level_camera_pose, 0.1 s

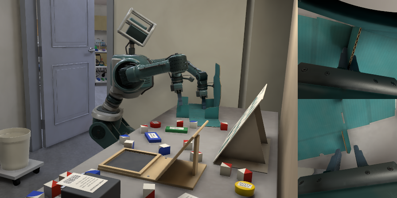R 197 369 1765, 18 98 -2, -10 0 -99, 34. L 381 442 1991, 14 99 -1, -9 0 -100, 2. Base. Camera 1218, 1 19 98, 100 -3 0
R549592691518598498490500401034 L595610748514599499491500400002 B500500500

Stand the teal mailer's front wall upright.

R549597691518598498489500401000 L595612748513599499491501400000
